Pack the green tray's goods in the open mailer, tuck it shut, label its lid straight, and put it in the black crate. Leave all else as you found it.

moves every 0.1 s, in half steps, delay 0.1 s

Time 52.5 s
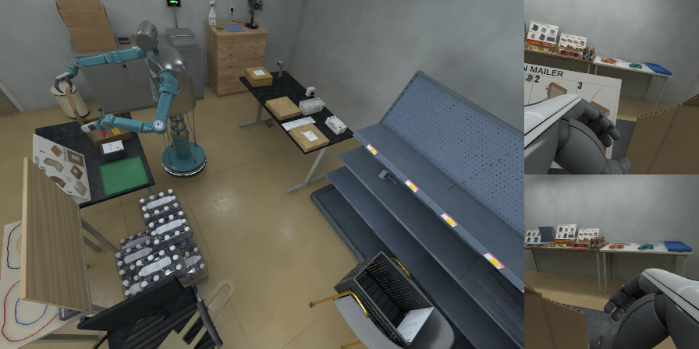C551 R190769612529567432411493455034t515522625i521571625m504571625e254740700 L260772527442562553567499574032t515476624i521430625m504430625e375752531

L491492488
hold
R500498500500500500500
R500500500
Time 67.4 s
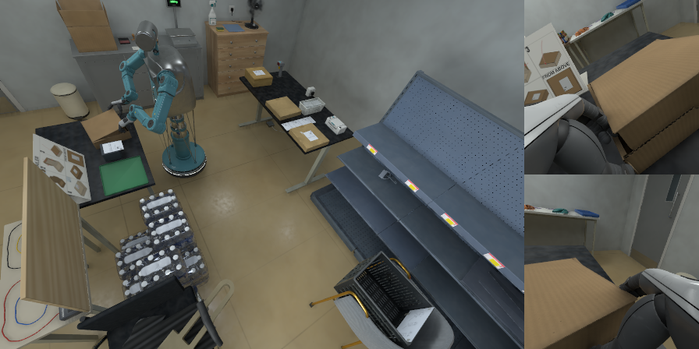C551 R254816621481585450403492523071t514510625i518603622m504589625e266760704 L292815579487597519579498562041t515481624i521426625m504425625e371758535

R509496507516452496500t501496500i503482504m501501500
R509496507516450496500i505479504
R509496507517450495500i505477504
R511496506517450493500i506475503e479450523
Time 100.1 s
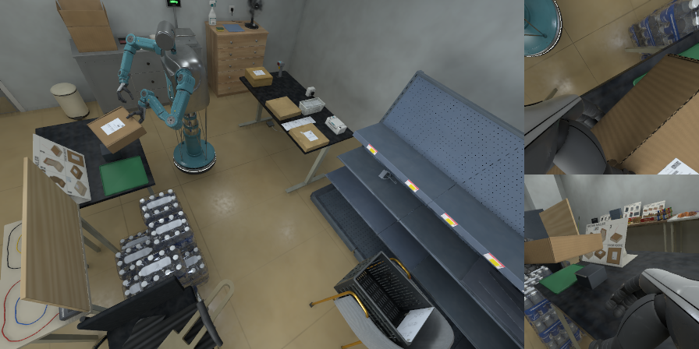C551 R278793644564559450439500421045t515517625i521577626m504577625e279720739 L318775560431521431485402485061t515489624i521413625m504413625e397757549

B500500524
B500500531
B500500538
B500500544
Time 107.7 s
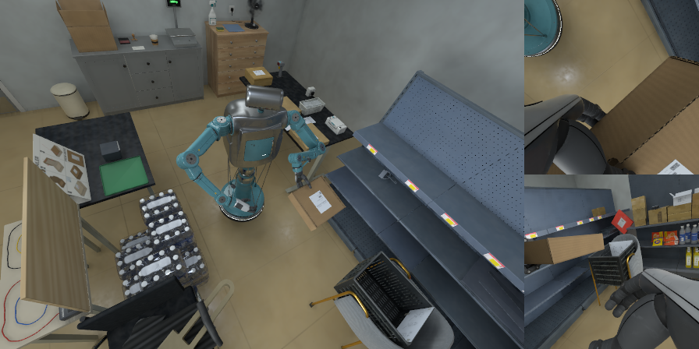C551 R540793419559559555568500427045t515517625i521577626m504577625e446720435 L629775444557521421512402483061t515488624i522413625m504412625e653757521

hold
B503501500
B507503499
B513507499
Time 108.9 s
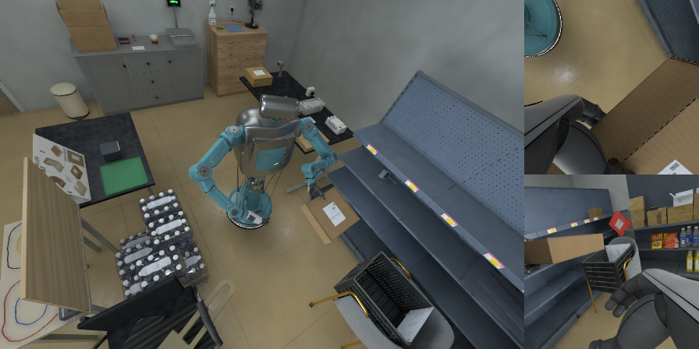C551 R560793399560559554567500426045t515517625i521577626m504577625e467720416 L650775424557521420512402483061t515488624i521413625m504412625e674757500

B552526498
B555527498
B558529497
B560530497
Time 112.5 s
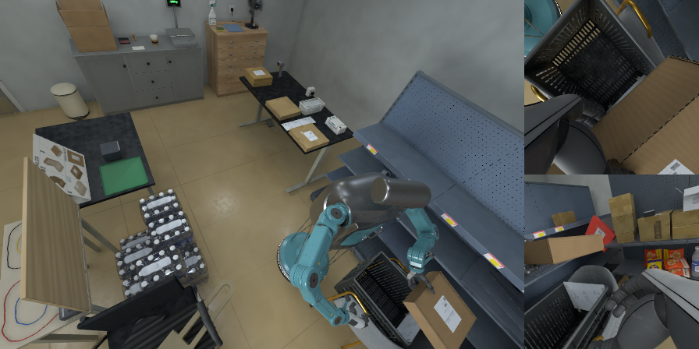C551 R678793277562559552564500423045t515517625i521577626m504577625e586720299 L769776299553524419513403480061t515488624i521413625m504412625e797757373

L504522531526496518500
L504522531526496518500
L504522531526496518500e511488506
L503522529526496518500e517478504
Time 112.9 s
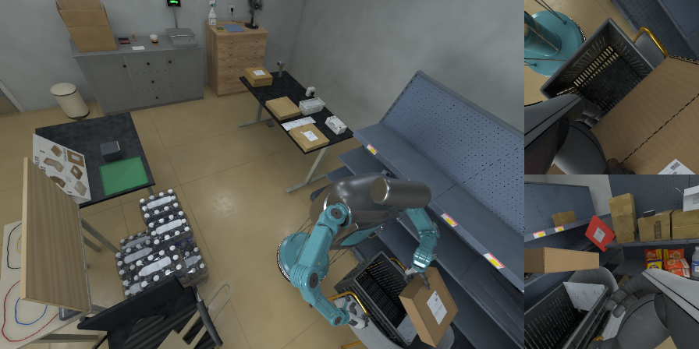C551 R678793277562559552564500423045t515517625i521577626m504577625e586720299 L769782306550547427527412462061t515488624i521413625m504412625e798756375

L504520526524498516500t503469494i499523498e519474505
L503512518514498509500
hold
L500498500500500500500
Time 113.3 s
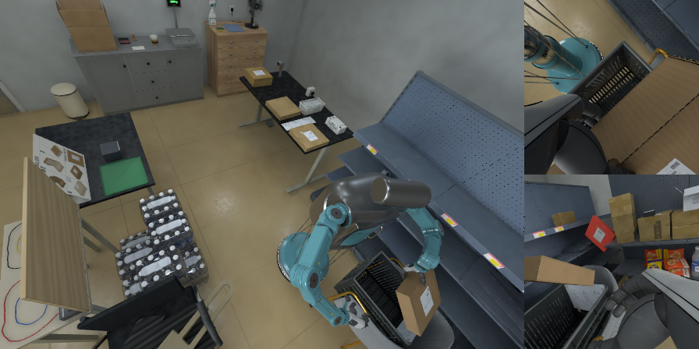C551 R678793277562559552564500423045t515517625i521577626m504577625e586720299 L770787312545564438537423448061t516488625i521413625m504412625e801752376

hold
hold
hold
Lt502468493i500524497
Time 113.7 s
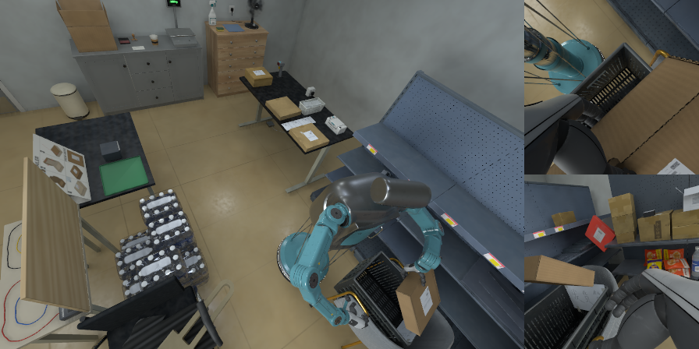C551 R678793277562559552564500423045t515517625i521577626m504577625e586720299 L770787312545565438538424448061t516488625i521413625m504412625e801752376

hold
L499500503
hold
hold
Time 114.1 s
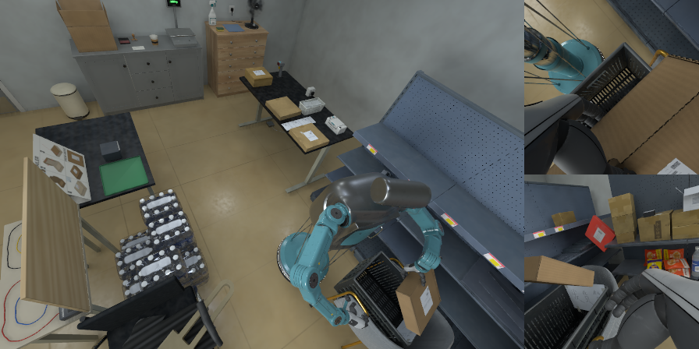C551 R678793277562559552564500423045t515517625i521577626m504577625e586720299 L770787312545564438538424448061t516488625i521413625m504412625e801752376

hold
R500504500 L500502500
R500516500e497518499 L500514500e505506496
R500532500e497534497 L500530500t501469494i499523498e510520492
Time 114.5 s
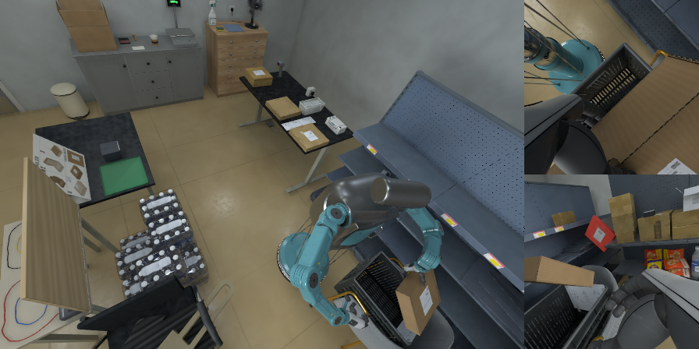C551 R678793277562559552564500423045t515517625i521577626m504577625e586720299 L770787312545564438538424448061t516488625i521413625m504412625e801752376

R500546500e494548496 L500542500e510534492
R499554498e496554495 L502552499e509540494
R500554500e498556494 L500554500e509542494
R500550500e496552495 L500548500t502468493e508542493
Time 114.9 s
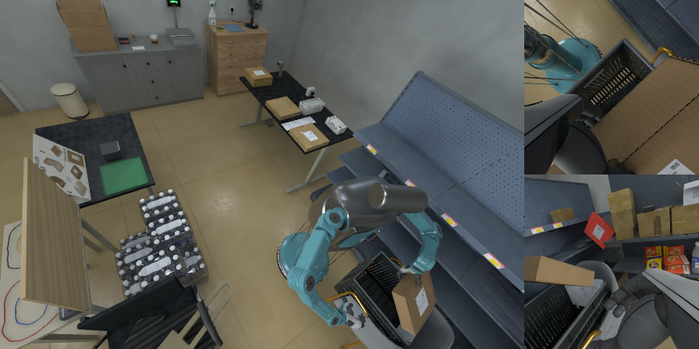C551 R678802277562559552564500423045t515517625i521577626m504577625e585730298 L770796312545565438538424448061t515489625i521413625m504412625e803759375

R500546500e493548494 L500542500e508542493
R500544500e493546494 L500542500t502467493i500524498e507542491
R500544500e493546494 L500544500t502467492i500525497e507542491
R500542500e493546494 L500542500e507542491
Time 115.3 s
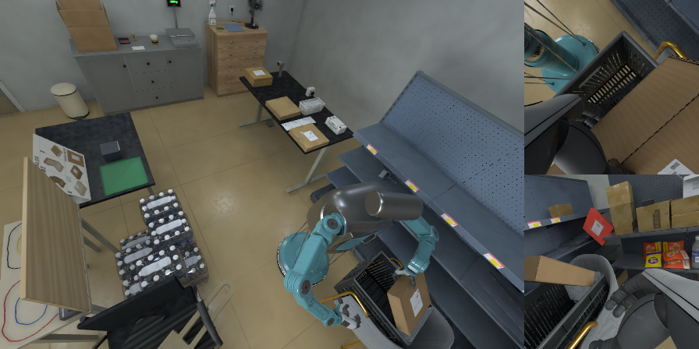C551 R678813277562559552564500423045t515517625i521577626m504577625e584741296 L770807312545564438538424448061t515488625i521413625m504412625e805768373

R498538501e491544495 L498536501e507540491
R498528501e490534495 L499526503e508536488
Re493518498 L501512502e507520491
Le503504497
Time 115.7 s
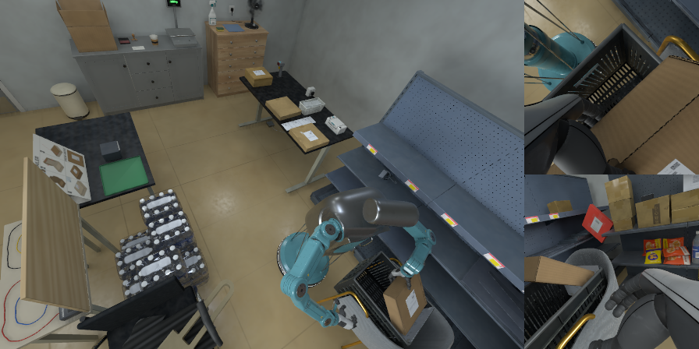C551 R678821277562559552564500423045t515517625i521577625m504577625e582750295 L770815312545564438538424448061t515488624i521413625m504412625e807777371

R501498502
hold
Lt502468493i499524497
hold
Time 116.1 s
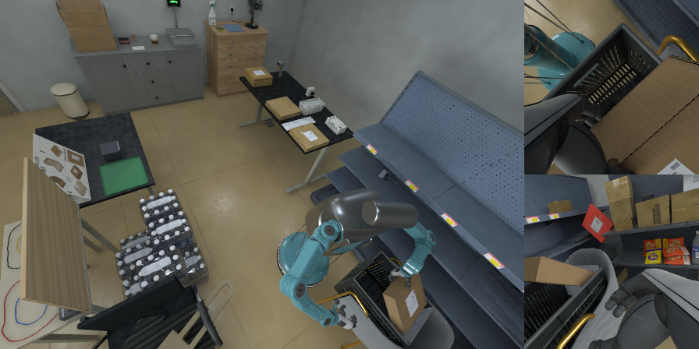C551 R678821278562559552564500423045t515517625i521577626m504577625e582750295 L770815312545564438538423448061t515488624i521413625m504412625e807777371

L499530498
L500570496t502469494i499523498
L502596495500500500500
L504602494
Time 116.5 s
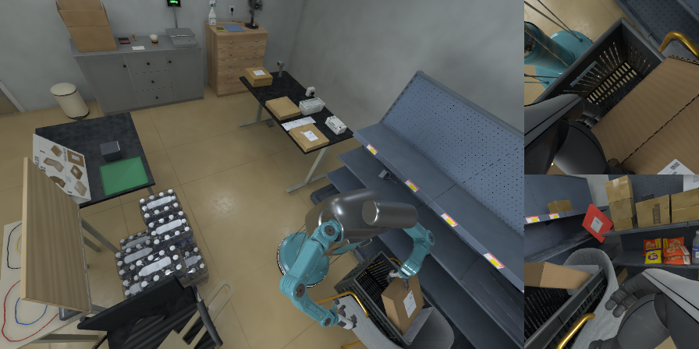C551 R678821277562559552564500423045t515517625i521577626m504577625e582750295 L770825311545565438538424448061t515488624i521413625m504412625e806781373

L504602494500500500500
L502602495
L502602495500502500500t502468493i500524497
L502602495
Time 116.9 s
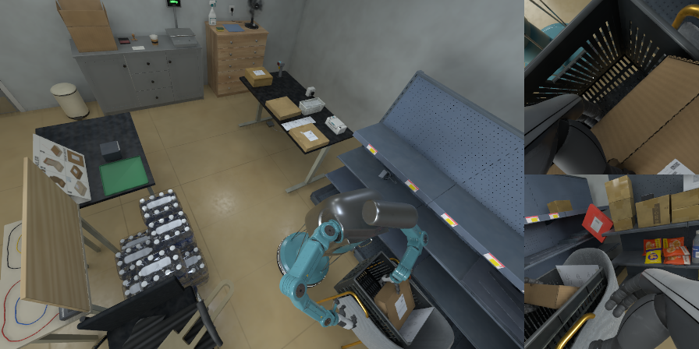C551 R678821277562559552564500423045t515517625i521577626m504577625e582750295 L771847310545566439538424447061t515488625i521413625m504412625e802787375

L502592495501500502500
L502578495
L502558495
L501542497
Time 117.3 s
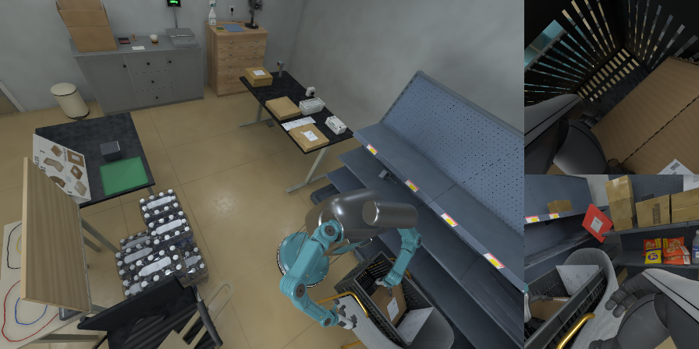C551 R678821277562559552564500423045t515517625i521577625m504577625e582750295 L772864308544567440539426446061t515488625i521413625m504412625e798792375

L501532497
L502530499
L502522499
hold
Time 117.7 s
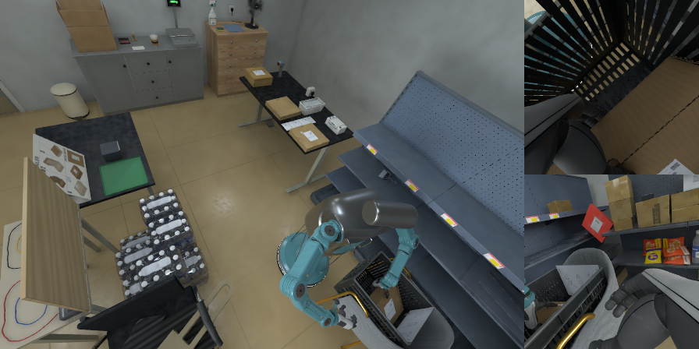C551 R678821277562559552564500423045t515517625i521577626m504577625e582750295 L772873308544567440539426446061t515488625i521413625m504412625e795795374

hold
Lt501479497i499514499m500501500
Lt497518499i500501500m500501500
Lt496522499i500501500m500501500
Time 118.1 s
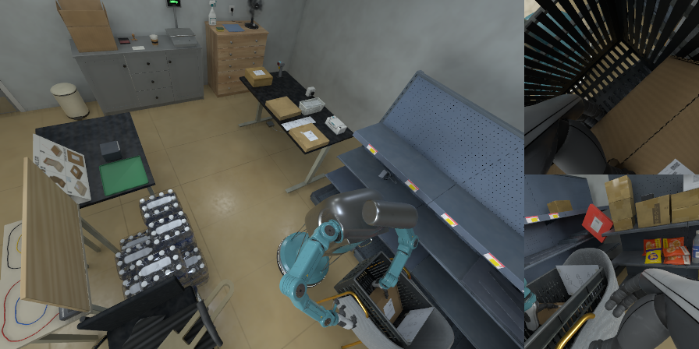C551 R678821277562559552564500423045t515517625i521577626m504577625e582750295 L772873308544567440539426446062t515489625i521412625m504411625e795795374

Lt496524497
L500502500500500500500t497524492
Lt498521490
hold
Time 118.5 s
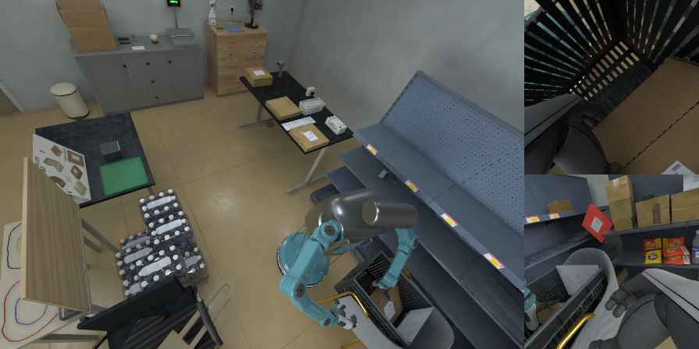C551 R678821277562559552564500423045t515517625i521577626m504577625e582750295 L772873308544567439539425446092t511519620i521413625m504413625e795795374

Lt499507496
hold
hold
L500526500503500501500
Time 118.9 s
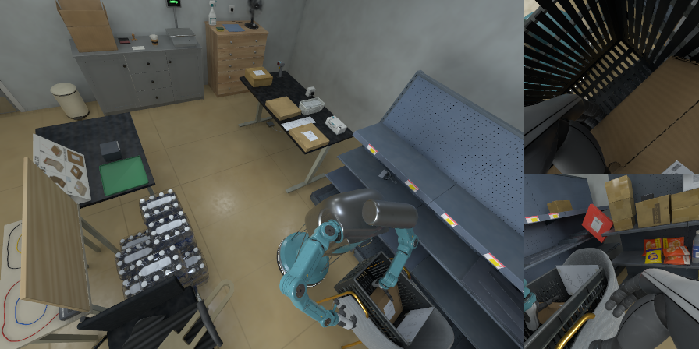C551 R678821277562559552564500423045t515517625i521577626m504577625e582750295 L772873308544567439539425446096t509529615i521413625m504413625e795795374

L499550498503500503500
L500562500504500505500
L500560500505500502500
L499560503505500502500
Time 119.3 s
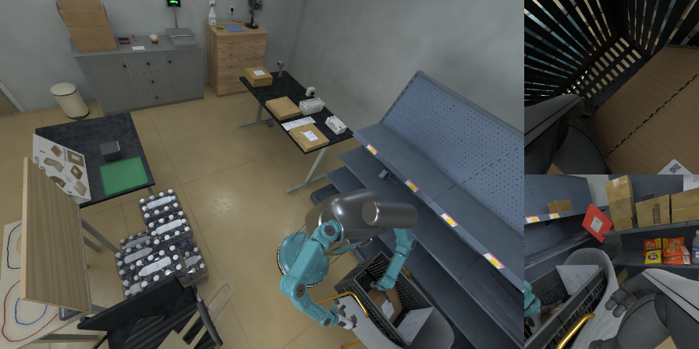C551 R678821277562559552564500423045t515517625i521577626m504577625e582750295 L772882307542569441540427444096t509529615i521413625m504413625e791798373

L497560503506500504500
L498558505506500504500t500502498
L497554503504502505500
L497548503503500503500
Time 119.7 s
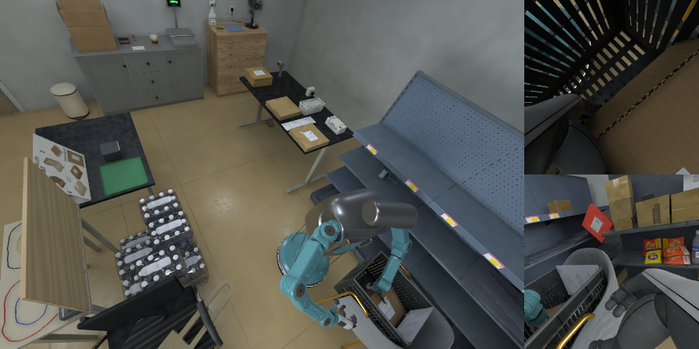C551 R678821277562559552564500423045t515517625i521577626m504577625e582750295 L772896308541572444542431441096t509530614i521413625m504413625e783803369

L497544503503500503500t501499501
L497540503
L496536506
L492522512503500501500
